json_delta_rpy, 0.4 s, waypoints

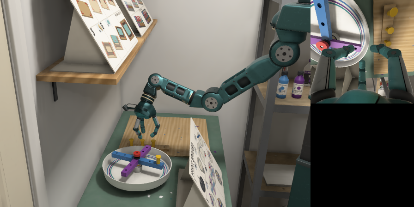R 561 245 153, 0 -1 -100, -3 -100 1, 46, tips 0 -31 152, 27 16 152, -27 16 152. Base. Camera -344 1258 869, 59 -71 -39, -76 -65 1

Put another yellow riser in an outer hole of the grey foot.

{"arm": {"position": {"x": 43.0, "y": -108.2, "z": -64.5}, "rotation": {"roll": 0.4, "pitch": -0.1, "yaw": -18.8}, "thumb": {"thumb_x": 0.0, "thumb_y": -0.1, "thumb_z": 0.0}, "index": {"index_x": 0.1, "index_y": 0.0, "index_z": -0.1}, "middle": {"middle_x": -0.1, "middle_y": 0.0, "middle_z": -0.1}}}
